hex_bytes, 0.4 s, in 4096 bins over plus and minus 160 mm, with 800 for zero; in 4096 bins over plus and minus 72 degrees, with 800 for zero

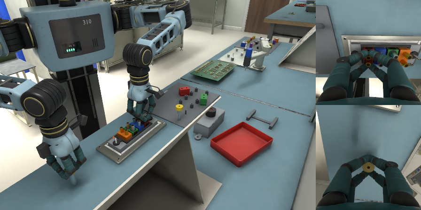R -244 449 397, 0 100 0, 89 0 -46, 0, tips 19 -2 130, 19 4 130, -19 4 129, -19 -2 130. L -66 439 626, 0 100 1, -61 0 -79, 0, tips 19 8 130, 19 -7 131, -19 -8 131, -19 7 131. Base. Camera 508, -1 53 85, 100 2 0

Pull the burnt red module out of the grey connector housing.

800800800800800800FFF8008008008008008008008008008008008007FE807770800800800FFF800800800800800800800800800800800800800800800
